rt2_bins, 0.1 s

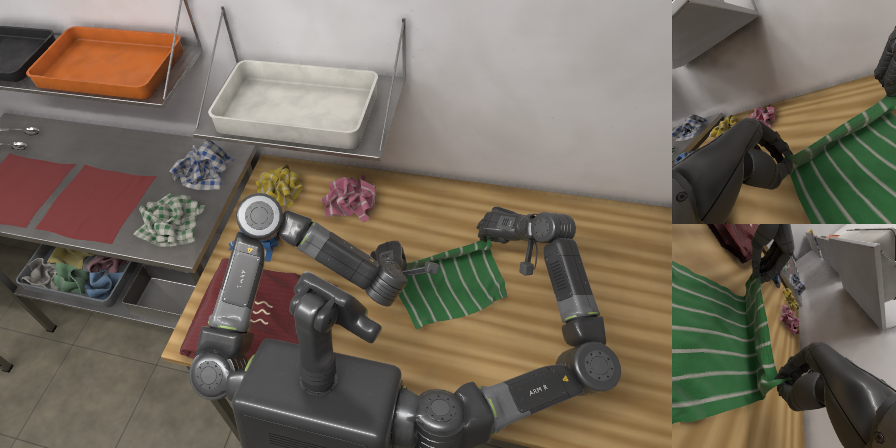R 621 -273 101, 37 10 -92, 16 97 17, 0, tips 14 47 121, 21 58 126, 4 51 124, -13 49 122, -27 51 110. L 493 -70 100, 31 -14 -94, -89 -40 -23, 0, tips 16 -44 122, 21 -57 126, 5 -55 124, -13 -52 122, -27 -54 110. Base. Camera -302 -248 1293, 58 25 -78, 27 -96 -10

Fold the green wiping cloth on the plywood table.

0 121 124 125 126 128 130 255 128 128 128 128 128 128 128 128 128 128 128 128 128 128 128 120 124 125 129 127 130 255 128 128 128 128 128 128 128 128 128 128 128 128 128 128 128 128 128 128
